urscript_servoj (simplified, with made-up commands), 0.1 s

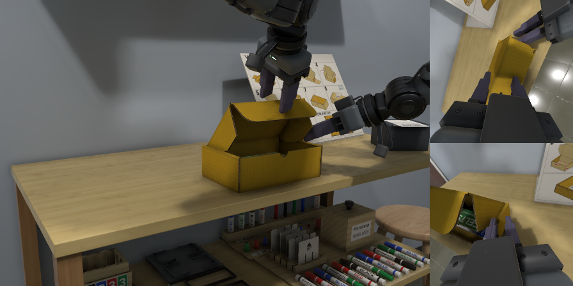R joints -6 37 -69 85 36 4 32, 323 -132 86, 79 44 -43, 49 -87 0, 19. L joints 13 31 -85 112 26 -59 -21, 298 -7 174, 49 -30 -82, -87 -17 -46, 47. Torso joints 650. Base. Camera -326 535 254, 83 -52 -21, -54 -84 0
right: servoj([-0.1033, 0.6501, -1.2124, 1.4790, 0.6208, 0.0663, 0.5623])
right: rq_move(202)
left: servoj([0.2353, 0.5442, -1.4860, 1.9474, 0.4509, -1.0282, -0.3662])
left: rq_move(129)
set_torso([0.650])
set_base([0.000, 0.000, 0.0000])

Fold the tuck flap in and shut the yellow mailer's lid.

right: servoj([-0.1042, 0.6502, -1.2137, 1.4793, 0.6186, 0.0599, 0.5590])
left: servoj([0.1919, 0.5343, -1.3331, 1.9028, 0.1420, -1.0089, -0.2167])
left: rq_move(128)
set_base([0.000, 0.000, -0.0001])
